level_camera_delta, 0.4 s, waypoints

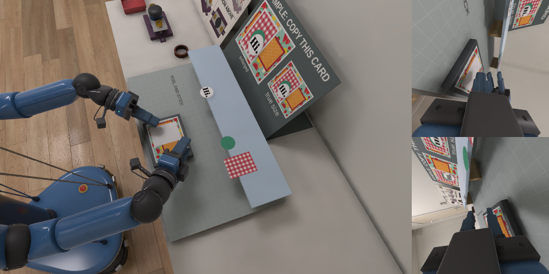R -42 680 303, 35 37 86, -5 92 -38, 30. L -141 694 392, 87 37 -32, 32 -93 -20, 0. Base. Camera 1630, 3 90 44, 100 -3 0

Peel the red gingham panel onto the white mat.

R548496461514550492500 L523495527506551512500 B500500500
